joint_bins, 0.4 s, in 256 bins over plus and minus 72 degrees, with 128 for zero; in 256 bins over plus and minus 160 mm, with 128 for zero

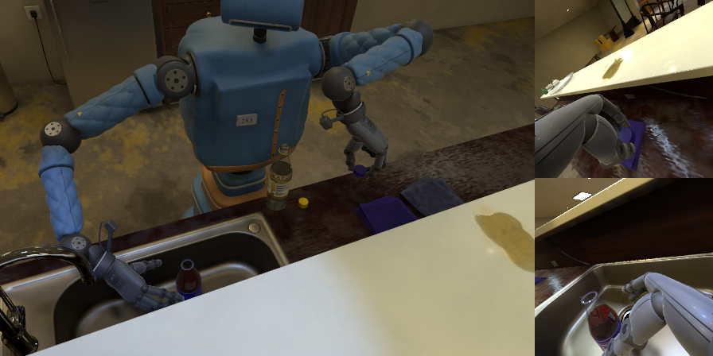R joints 31 75 -39 82 144 -47 -22, 514 -406 23, -7 79 -61, 100 9 0, 96, tips 17 -12 122, 29 104 124, 6 97 125, -16 88 123. L joints 134 14 -104 95 92 -102 119, 534 81 280, 0 0 -100, -70 -71 0, 21, tips 17 -27 123, 25 -66 125, 6 -64 125, -13 -42 57. Torso joints 273. Camera 1040 -462 923, -61 35 -71, 41 91 10

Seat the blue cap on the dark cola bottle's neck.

131 128 123 128 130 130 126 248 128 132 129 127 122 129 128 123 127 128 126 127 128 128 128 128 128 128 128 17 128 128 128 128 128 128 128 128 128 128 128 128 129
